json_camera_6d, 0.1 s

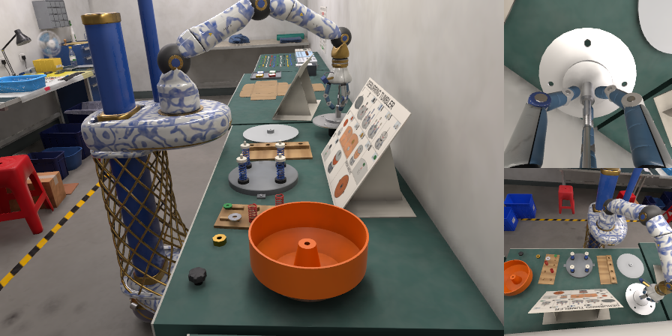R 336 -242 1457, 6 91 40, -19 -38 90, 28, tips 0 -22 146, 18 10 147, -20 12 146. Base. Camera 506, -6 -91 -40
{"arm": {"position": [0.336, -0.242, 1.457], "rotation": [-0.981, 0.125, -0.150, -0.187, -0.384, 0.904], "gripper": 0.028, "thumb": [0.000, -0.022, 0.146], "index": [0.018, 0.010, 0.147], "middle": [-0.020, 0.012, 0.146]}, "base": [0.000, 0.000, 0.000]}

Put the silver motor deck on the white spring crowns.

{"arm": {"position": [0.336, -0.241, 1.457], "rotation": [-0.981, 0.123, -0.151, -0.187, -0.384, 0.904], "gripper": 0.019, "thumb": [0.000, -0.017, 0.146], "index": [0.013, 0.007, 0.147], "middle": [-0.016, 0.010, 0.146]}, "base": [0.000, 0.000, 0.000]}
